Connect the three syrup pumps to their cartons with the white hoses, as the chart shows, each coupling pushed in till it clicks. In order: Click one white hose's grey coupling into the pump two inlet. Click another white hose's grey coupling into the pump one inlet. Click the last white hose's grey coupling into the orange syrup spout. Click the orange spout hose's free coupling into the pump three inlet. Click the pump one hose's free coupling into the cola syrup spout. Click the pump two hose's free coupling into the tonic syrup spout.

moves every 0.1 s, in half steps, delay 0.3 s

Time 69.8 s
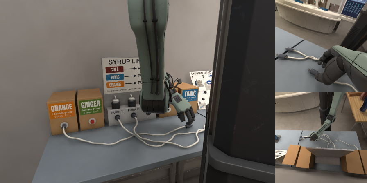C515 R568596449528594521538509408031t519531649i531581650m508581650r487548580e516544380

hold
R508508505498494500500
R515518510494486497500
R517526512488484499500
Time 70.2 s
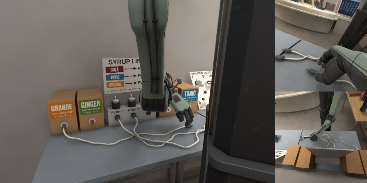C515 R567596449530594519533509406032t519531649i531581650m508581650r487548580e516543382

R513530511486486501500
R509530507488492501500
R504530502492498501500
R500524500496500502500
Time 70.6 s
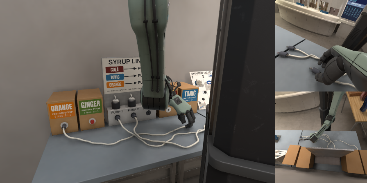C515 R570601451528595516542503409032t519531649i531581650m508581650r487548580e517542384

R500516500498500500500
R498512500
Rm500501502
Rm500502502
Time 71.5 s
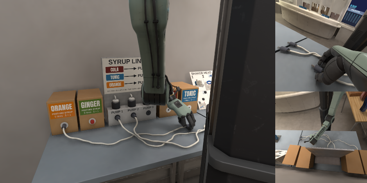C515 R571606451528595510544497410031t520531649i531581650m508581649r487548580e518539389

Rt499505500i500494500m499496501
Rt499500500i500499500m499496501
Rt500504498i500498499m499500500
Rt502512496i499494498m499495499r500500497
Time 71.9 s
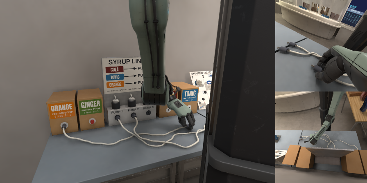C515 R571606451528595510544497410021t520536649i531576650m509576649r487548580e518539389

Rt503520494i498490497m499492497r500500496
Rt503521493i498489496m499491497
Rt503519494i498488496r500500496
hold
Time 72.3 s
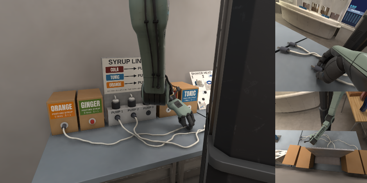C515 R571606451528595510544497410018t519537649i531575650m508575649r487548580e518539389

Rr500500497
R498502500r500501497
R498494500500498502500
R498482500502496500500m500493498r500501497
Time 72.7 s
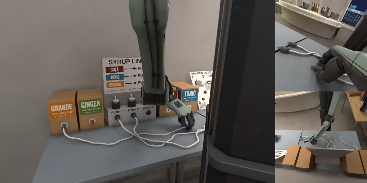C515 R571606451528595510544497410014t519540648i531574650m508573648r487548574e518539389

R498470500504492500500t502512496i498491497m500496499r500501497
R494464499506486503500r500501497
R492462499506480505500r500501498
R492470497506480505500t503514496r500502498
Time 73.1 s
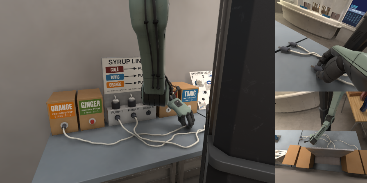C515 R570604452527596511545498411014t519540648i531574650m507573648r487550571e518540387

R494480499506484503500t502513497
hold
R498498500
hold
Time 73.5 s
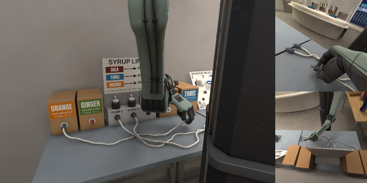C515 R569597452522596519557503418015t519540648i530574650m507573649r487551568e516544380

Rt503513496
R498500500500498500500t503515495i499490497m500494498
R490494501500490500500t503518494i499489496m500493497
R478490504500482500500
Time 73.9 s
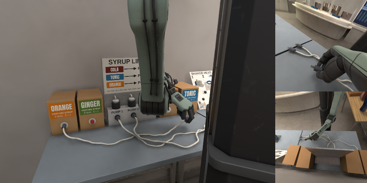C515 R568596452521595521559504420015t519540648i530574650m507573649r487552567e515545378

R465488505500474500500t503519494i498488496m500492497
R457488504498468500500
R455490504498466498500
R455492506498464498500
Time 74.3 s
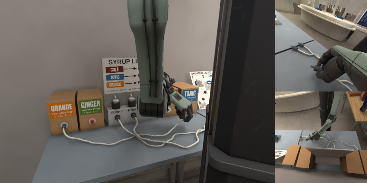C515 R566594452520596522565504424014t519540648i531573650m508572648r487552567e514545376

R453496503498464498500t504522492i497487496m500491496
R453496503498466496500t504525491i497485495m500489496
R454498501498466496500t505528489i497484494m499488495
R454500501498466496500t504525491i498485495m499490496
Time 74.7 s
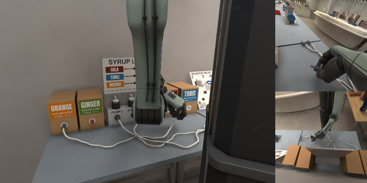C515 R554592453514596525584502446014t519540648i531573650m508572649r487552567e510548368

R452502501498466496500t504521493i498488496m499492497
R451504503498466496500t504519494
R455504504498466496500t503522492m500491496
R455504504498464496500t503521493i498489497m500492497
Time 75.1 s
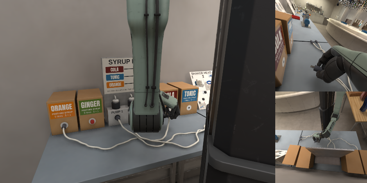C515 R545592454511596527594498467013t519540648i531573650m508572649r487552567e507550359

R457506508500464496500
R459508512500466496500t503522492i498488496m499491496
R462510514500468496500t503525491i497486495m499489495
R466512517502470496500t503524492i498487496m499490496
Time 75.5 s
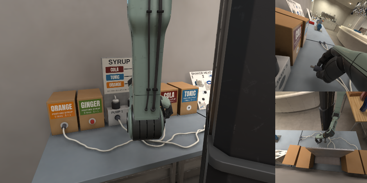C515 R533593455507596527600494497013t519540648i531573650m508572649r487552567e506552352

R476512518502476498500t504526491i498486495m500489495
R483510512500482500500t504528490i498485495m500488495
R491504507500490500500t504527490
Rt504524492i497487496m499489496
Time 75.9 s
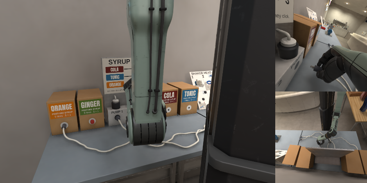C515 R525595458504596529597490520013t518540648i531573650m508572649r487552567e506552347

Rt503522493i497488496m499490496
hold
hold
R497500506500502500500
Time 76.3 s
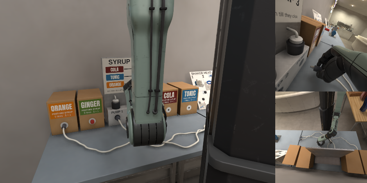C515 R524596460502596529596490526013t518540648i532573650m508572649r487552567e506552346

R494500516500504500500
R492500523500508500500
R489500529500508500500
R491500529498506500500
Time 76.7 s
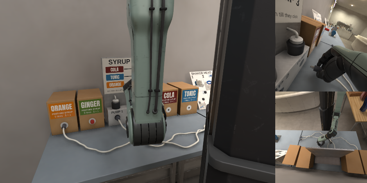C515 R523596460502596529596490525013t518540649i531573650m508572649r487552567e506552346

R491500525498504500500
R494498520
R495498514
R497500510
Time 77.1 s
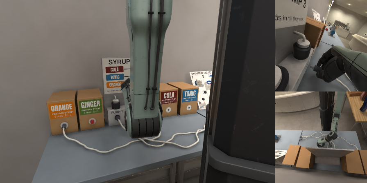C515 R521596466504596528597490520013t518540649i531573650m508572649r487552567e505551354

R497498510
R497498508
hold
Rt504525491i498486495m499489495
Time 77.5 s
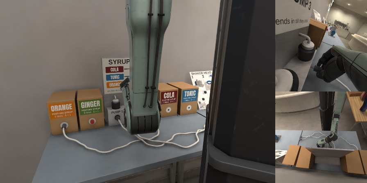C515 R520596469504596528598490520013t518540649i531573650m508572649r487552567e504551358

Rt504528490i497485495m499487495
Rt505532487i497483493m499485493
R497500506t507543479i495477490m499480490
R495500510t508544478i496476490m499479489
R491498513t508545478i496476490
R488498517
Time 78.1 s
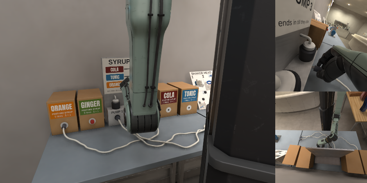C515 R520596470504596528598490520013t518540649i531572650m508572650r487552567e504550359

R486500519
R484500523
R482498524
R481498526
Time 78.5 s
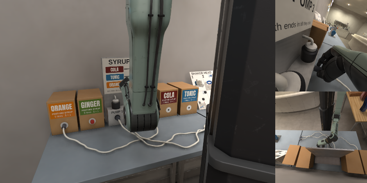C515 R519596472504596528598490519011t517542648i532572650m507572650r487552567e503550361

R484500523
R484498523
R488500519i495475490m500477489
R495502512
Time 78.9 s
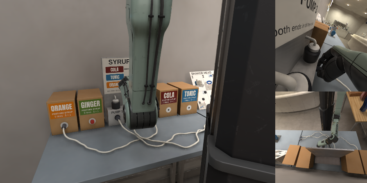C515 R518595473505596527598489518011t516543648i532572650m506573650r487552567e502549364

R502502502
R507504491
R505504488t510545477
hold
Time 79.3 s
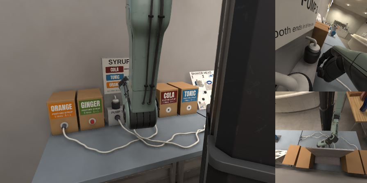C515 R518595474505596528598490519010t515542648i533571650m503573650r487552567e502549364

R505504490
hold
hold
R500502496t509544478m504478489r500500501
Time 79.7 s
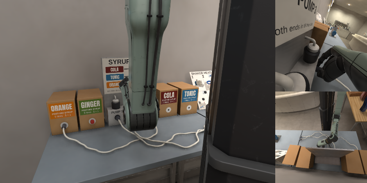C515 R519595473504595529597490520010t516542648i534571650m502572650r487552567e503550361

R498500498t507531487i494485494m504484492r500498504
R498500498t504506497i497499498m505498497r500496508
Rt504490500i497510500m505509500r500497511
R500500500t503489500i498511500m502511500r500498508
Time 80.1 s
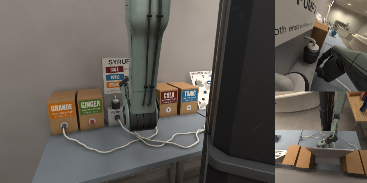C515 R519595473504596529597490520010t516542648i534570650m502572650r487552567e503550362

Rt503488501i498511500m502511501r500500505
Rt500494500i499505500m502505500
R500498498t500499500i500501500m501500500
R503492492i500499500
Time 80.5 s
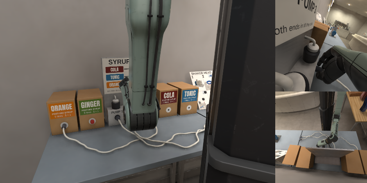C515 R519595473504596529598490520024t519535648i531578650m507578649r487548578e503550362

R505482486
R514470485502504500500i500499500
R526462484504510500500
R544466478506516503500
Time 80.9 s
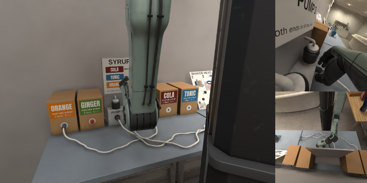C515 R519595473504596529598490520034t520530648i530583650m508582650r487548579e503550362

R563474472506522503500
R579482470506526503500
R589488473508530503500
R592494481506532503500
